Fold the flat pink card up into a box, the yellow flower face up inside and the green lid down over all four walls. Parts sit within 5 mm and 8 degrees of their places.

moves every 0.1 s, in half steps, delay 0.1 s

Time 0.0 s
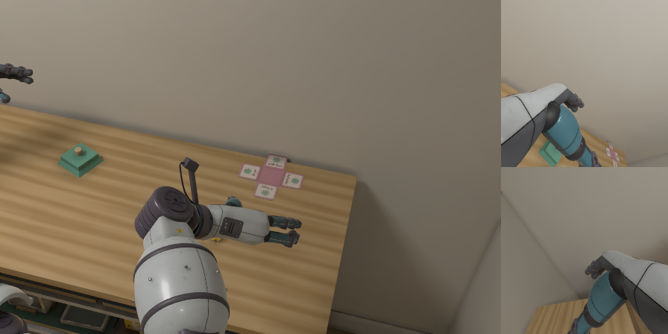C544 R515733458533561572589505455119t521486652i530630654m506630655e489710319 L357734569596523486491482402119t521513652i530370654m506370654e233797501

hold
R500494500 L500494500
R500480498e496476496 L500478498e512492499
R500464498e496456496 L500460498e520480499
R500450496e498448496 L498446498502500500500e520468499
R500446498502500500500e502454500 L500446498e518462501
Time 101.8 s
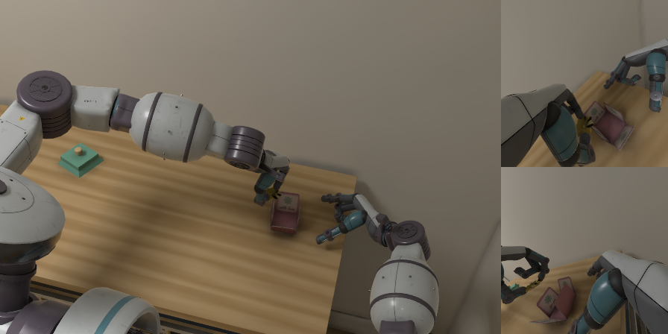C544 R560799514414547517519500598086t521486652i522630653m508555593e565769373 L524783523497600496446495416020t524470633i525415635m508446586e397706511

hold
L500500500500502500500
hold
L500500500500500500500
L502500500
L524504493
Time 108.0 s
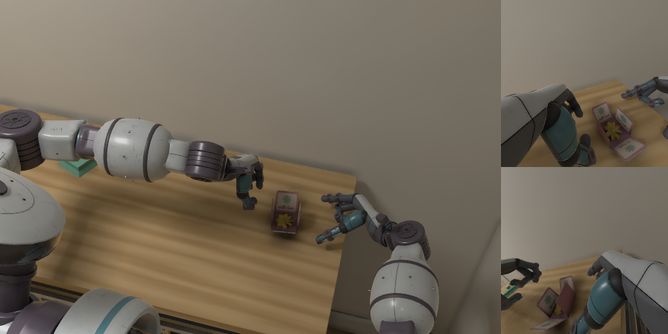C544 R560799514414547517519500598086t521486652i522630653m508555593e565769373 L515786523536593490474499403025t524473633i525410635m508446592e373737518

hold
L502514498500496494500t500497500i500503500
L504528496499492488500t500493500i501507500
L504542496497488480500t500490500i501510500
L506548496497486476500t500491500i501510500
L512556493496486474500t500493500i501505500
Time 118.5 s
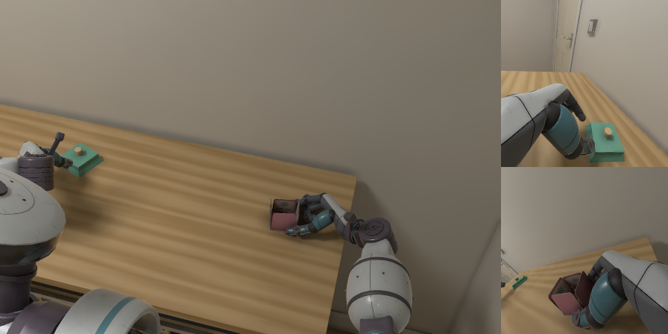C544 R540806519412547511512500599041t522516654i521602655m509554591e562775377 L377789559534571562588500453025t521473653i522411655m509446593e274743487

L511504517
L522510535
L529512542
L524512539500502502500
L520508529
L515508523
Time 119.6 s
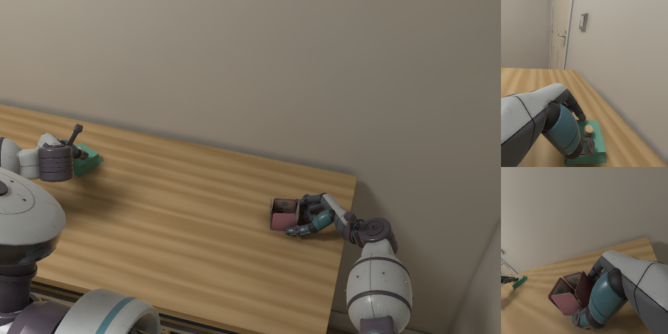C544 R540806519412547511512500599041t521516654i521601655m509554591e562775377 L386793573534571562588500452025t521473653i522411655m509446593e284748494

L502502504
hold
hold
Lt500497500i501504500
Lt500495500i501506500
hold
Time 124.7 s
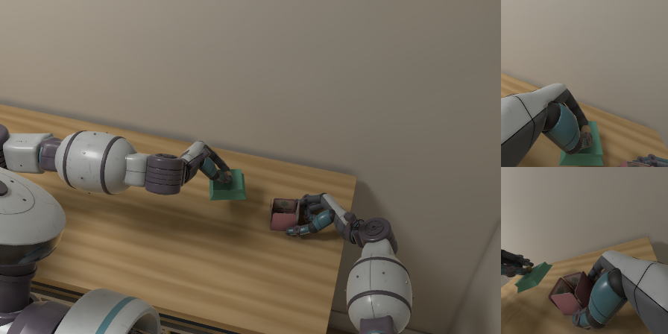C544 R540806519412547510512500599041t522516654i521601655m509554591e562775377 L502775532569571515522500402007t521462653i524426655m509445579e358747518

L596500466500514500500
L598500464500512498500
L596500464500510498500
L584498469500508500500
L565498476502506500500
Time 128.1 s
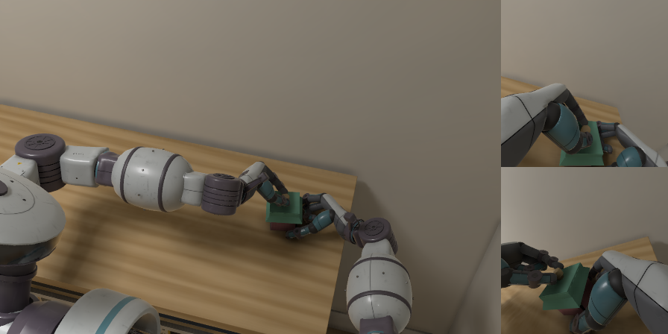C544 R540806519412547511512500599064t521500654i521615655m509554592e562775377 L532781520570571509512501401007t522462653i524426655m509445579e385751513

Rt500490499
Rt500496499i500501500
Rt500502500
Rt500504501
hold
Rt500502500
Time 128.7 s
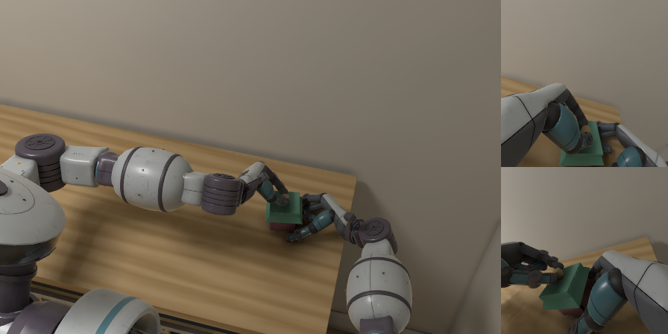C544 R540806519412547511512500599072t521494653i521620655m509554593e562775377 L532781520570571509512501401007t522462653i524426655m509445579e385751513

hold
hold
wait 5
R510500499
R530500496
R550498495
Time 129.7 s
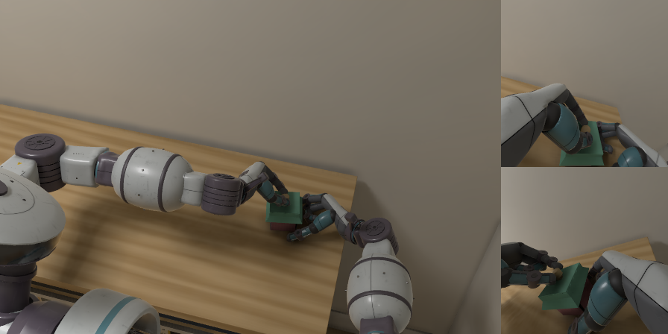C544 R543806519412547511512500599071t521496653i521620655m509554593e562775377 L532781520570571509512501401007t522462653i524426655m509445579e385751513

R564496494e503490514
R562492496e505486518
R550492497
R532494498
R518494497
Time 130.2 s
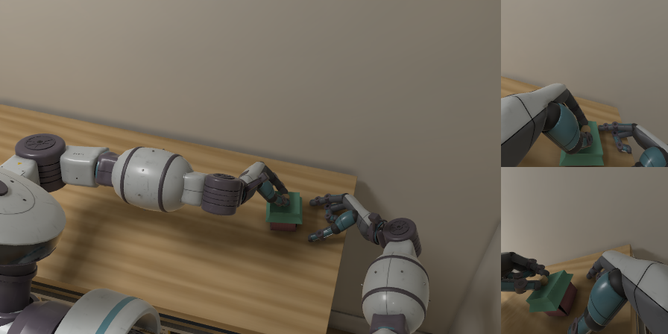C544 R557804518412547511512500599071t521496653i521620655m509554593e563773381 L532781520570571509512501401007t522462653i524426655m509445579e385751513

R510496499
R504500500
hold
hold
hold
L498504500
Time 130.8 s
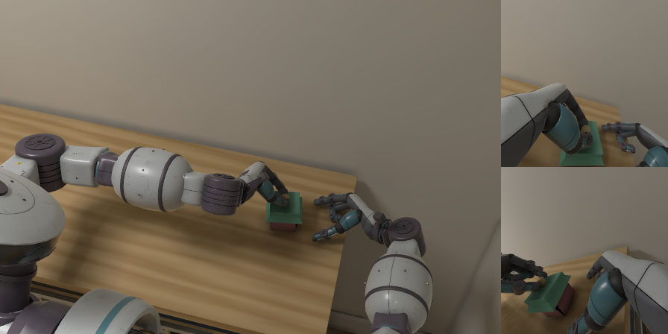C544 R557804517412547511512500599071t521496653i521620655m509554593e563772381 L532781520570571509512501401007t522462653i524426655m509445579e385751513

L498510500500498500500
L498514500
L500514500
L500512500
L500510500
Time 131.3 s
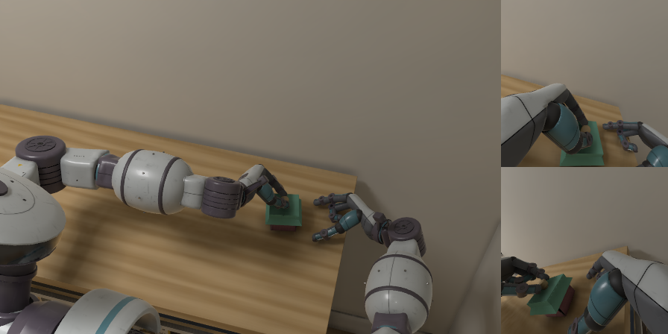C544 R557804517412547511512500599071t521496653i521620655m509554593e563772381 L531784520570571510513501401007t522462653i524426655m509445579e385752513

L500508500
L500508500
hold
L500508500
hold
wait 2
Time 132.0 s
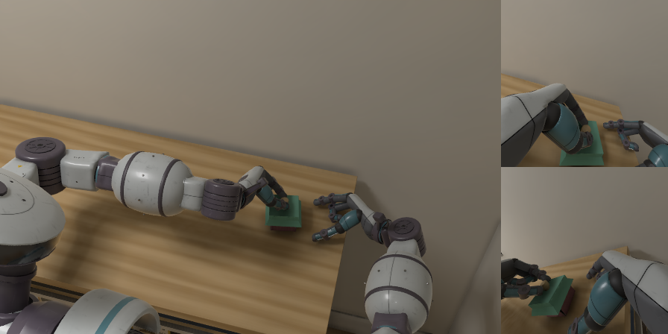C544 R557804517412547511512500599071t521496653i521620655m509554593e563772381 L531785520571570510513501401007t522462653i524426655m509445579e385753513

L500500500500500500500
hold
hold
hold
L500500500
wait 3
R512488499 L500504500t500494498i501506498
R526478496 L500506502498500502500t500498500i500502500
R532472498 Lt500501500i500499500
R528476498
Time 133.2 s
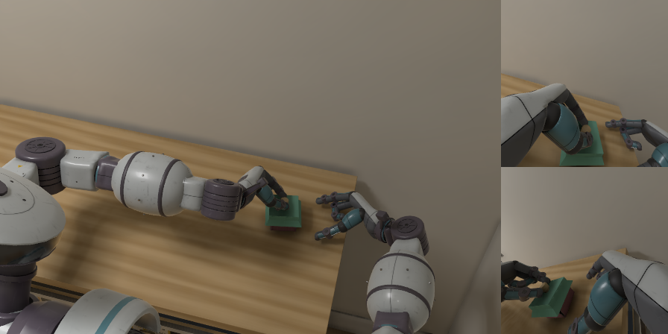C544 R561801517412547511512500599071t521496653i521620655m509554593e563771382 L531785520570571509513500401008t523463653i524425655m509445579e385753513

R518486499 L502502500t500501500i500499500
L502498500i500499500
L500496500t500503500i499496500
L496494500t500507500i499491500m500502504
L482486499t499509500i498489500m500500505
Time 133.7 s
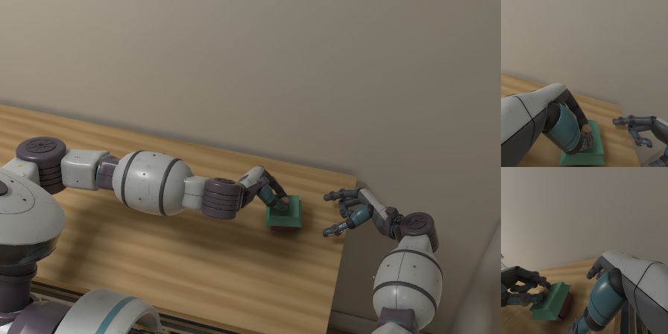C544 R564798517412547511512500599071t521496653i521620655m509554593e564770383 L531785520570571509513500401013t522466653i523422655m509445579e385753513

L464478496m500500505
L441476494t499502500m500500509
L425480491
L419486489t500499500m500500506
L423488489
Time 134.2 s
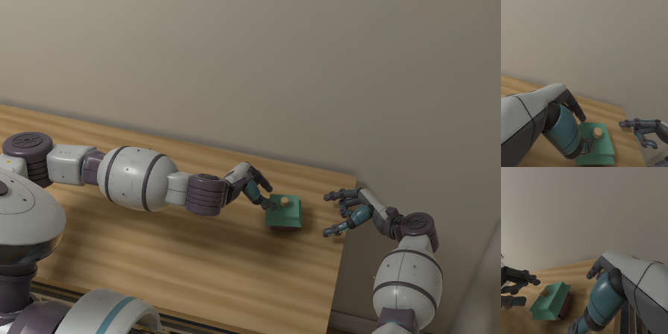C544 R564798517412547511512500599071t521496653i521620655m509554593e564770383 L518780519570571510513500401024t521473653i522412655m509446591e371751516

L439492492
L456496495
L474498496
L486500499
L494500498
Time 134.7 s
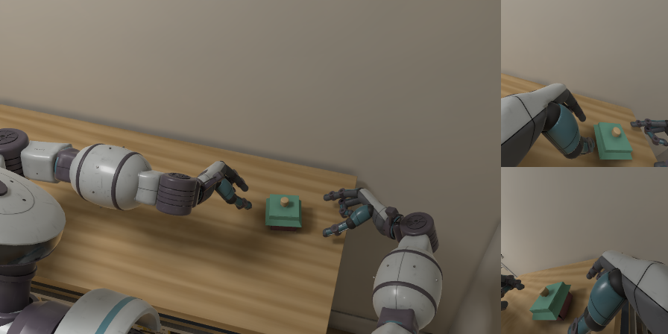C544 R564798517412547511512500599071t521496653i521620655m509554593e564770383 L506778517570571510513500401023t521472653i522412655m509446592e362750517

hold
hold
hold
hold
hold
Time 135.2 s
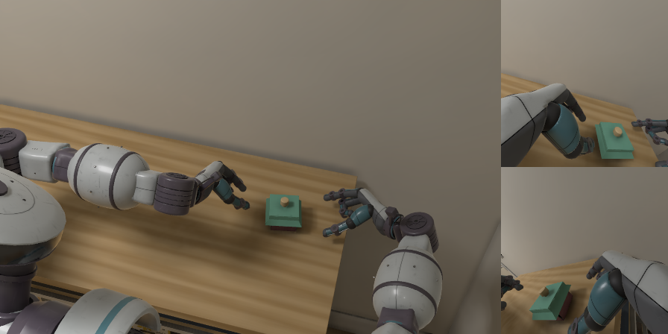C544 R564798517412547511512500599071t521496653i521620655m509554593e564770383 L505778517570571509513500401023t521472653i522412655m509446592e361750517

hold
hold
hold
hold
hold
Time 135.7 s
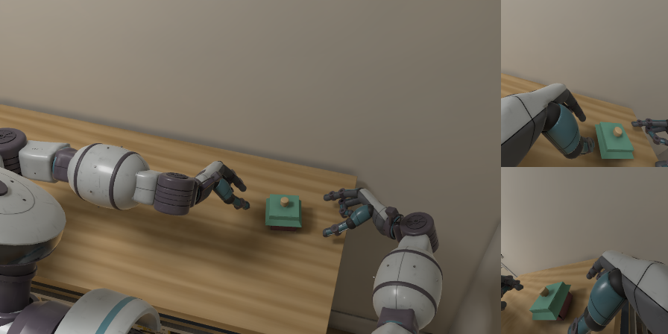C544 R564798517412547511512500599071t521496653i521620655m509554593e564770383 L505778517570571509513500401023t521472653i522412655m509446592e361750517

done
